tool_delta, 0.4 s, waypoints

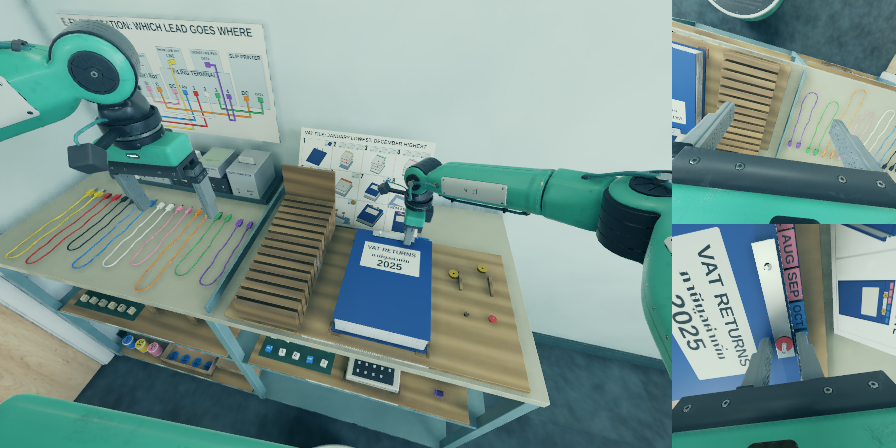R 206 589 545, 0 100 0, 25 0 97, 28. L -260 299 343, 0 100 0, -99 0 16, 110. Base. Camera 678, 0 70 71, 100 0 0

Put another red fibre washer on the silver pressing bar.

R473476460499501500503 L500500500500500500500 B500500500
